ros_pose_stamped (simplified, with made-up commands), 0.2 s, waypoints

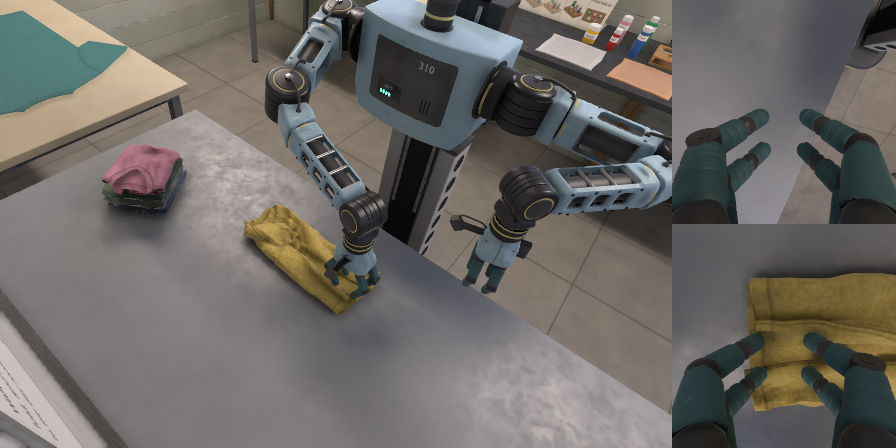R 424 122 25, 0 0 -100, 0 -100 0, 34, tips 18 -25 131, 19 25 131, -19 25 131, -19 -25 131. L 318 340 150, 0 0 -100, -97 -26 0, 27, tips 19 22 131, 19 -21 131, -19 -21 131, -19 21 131. Base. Camera 886 377 787, -56 -38 -74, -63 77 9
right_pose: {position: {x: 0.4238, y: 0.1222, z: 0.0246}, orientation: {x: 1.000, y: 0.000, z: 0.000, w: 0.000}}
right_gripper: {position: 0.0341}
right_thumb: {thumb_x: 0.0183, thumb_y: -0.0250, thumb_z: 0.1314}
right_index: {index_x: 0.0186, index_y: 0.0253, index_z: 0.1314}
right_middle: {middle_x: -0.0186, middle_y: 0.0249, middle_z: 0.1310}
right_ring: {ring_x: -0.0186, ring_y: -0.0252, ring_z: 0.1311}
left_pose: {position: {x: 0.3178, y: 0.3402, z: 0.1502}, orientation: {x: -0.793, y: 0.610, z: -0.002, w: 0.002}}
left_gripper: {position: 0.0267}
left_thumb: {thumb_x: 0.0189, thumb_y: 0.0216, thumb_z: 0.1314}
left_index: {index_x: 0.0186, index_y: -0.0213, index_z: 0.1308}
left_middle: {middle_x: -0.0186, middle_y: -0.0210, middle_z: 0.1307}
left_ring: {ring_x: -0.0186, ring_y: 0.0212, ring_z: 0.1311}
base: {forward: 0.0000, left: 0.0000, turn_left: 0.000}

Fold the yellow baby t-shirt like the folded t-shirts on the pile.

right_pose: {position: {x: 0.4235, y: 0.1221, z: 0.0220}, orientation: {x: 1.000, y: 0.000, z: 0.000, w: 0.000}}
right_gripper: {position: 0.0338}
right_thumb: {thumb_x: 0.0183, thumb_y: -0.0250, thumb_z: 0.1313}
right_index: {index_x: 0.0186, index_y: 0.0255, index_z: 0.1313}
right_middle: {middle_x: -0.0186, middle_y: 0.0250, middle_z: 0.1309}
right_ring: {ring_x: -0.0186, ring_y: -0.0253, ring_z: 0.1311}
left_gripper: {position: 0.0268}
left_thumb: {thumb_x: 0.0189, thumb_y: 0.0222, thumb_z: 0.1314}
left_index: {index_x: 0.0186, index_y: -0.0218, index_z: 0.1309}
left_middle: {middle_x: -0.0186, middle_y: -0.0215, middle_z: 0.1306}
left_ring: {ring_x: -0.0186, ring_y: 0.0218, ring_z: 0.1306}
